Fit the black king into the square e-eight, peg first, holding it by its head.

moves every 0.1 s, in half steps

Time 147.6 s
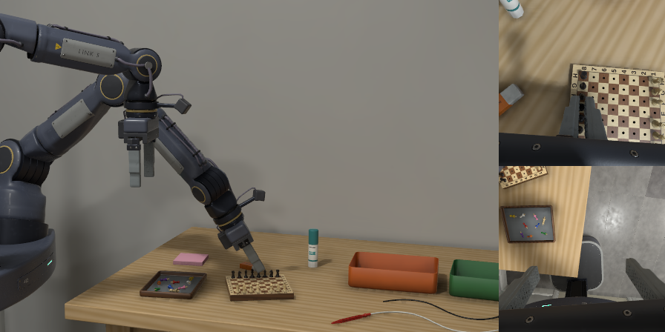C509 R446567630500600500489500401110e376492598 L508628679550586506509501400006e425522693

hold
L498500501
hold
hold
hold
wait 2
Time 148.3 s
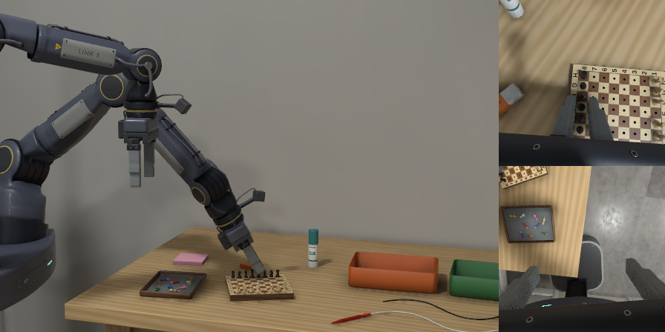C509 R446567630500600500489500401110e376492598 L508629679550586506509501400015e425522693

L498486501
L498474501
L494460500
L489448500500500500540
L482438498498500501540e477464528
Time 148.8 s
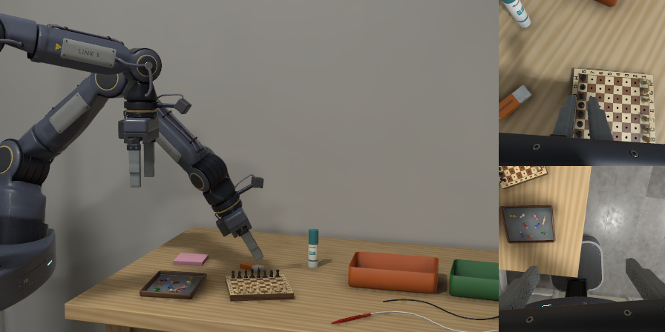C509 R446567630500600500489500401110e376492598 L506619679550586506509501400015e422517695

L477430496500500500540e469460530
L473434498500500500540e468464521
L475446497501500502540
L485468500501500502540
L496490500500500500540
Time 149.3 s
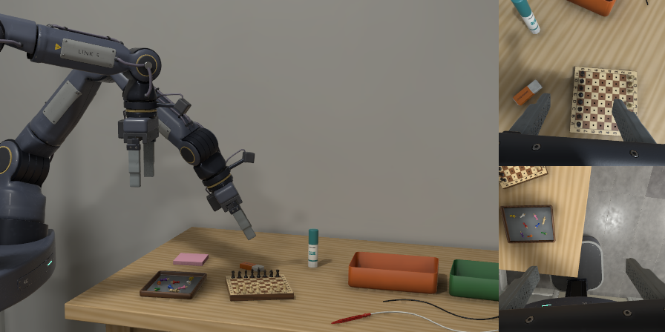C509 R446567630500600500489500401110e376493598 L501606678550587506509501400085e415508701

L500500500500500500532
hold
hold
hold
hold
